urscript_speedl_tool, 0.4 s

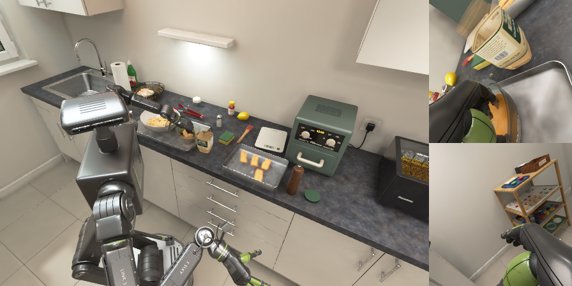R 168 801 323, 89 43 15, 16 0 -99, 96, tips 15 -12 123, 21 106 124, 4 106 126, -13 107 121, -27 101 104. L -158 884 1145, 2 98 21, -100 1 2, 27, tips 15 -18 124, 15 -76 125, 6 -44 74, -10 -41 66, -22 -39 59. Base. Camera 911, 0 63 77, 100 -1 0

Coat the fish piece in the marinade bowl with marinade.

speedl(in_tool([0.000, 0.000, 0.000, 0.00, 0.00, 0.00]), a=5) # right
rq_move(0) # right
set_thumb([0.000, 0.000, 0.000]) # right
set_index([0.000, 0.000, 0.000]) # right
set_middle([0.000, 0.000, 0.000]) # right
set_ring([0.000, 0.000, 0.000]) # right
set_little([0.000, 0.000, 0.000]) # right
speedl(in_tool([-0.068, -0.001, -0.071, 0.00, 0.00, 0.00]), a=5) # left
rq_move(184) # left
set_thumb([0.002, 0.000, 0.000]) # left
set_index([0.000, 0.000, 0.000]) # left
set_middle([0.000, 0.000, 0.000]) # left
set_ring([0.000, 0.000, 0.000]) # left
set_little([0.000, 0.000, 0.000]) # left
set_base([0.000, 0.000, 0.000])
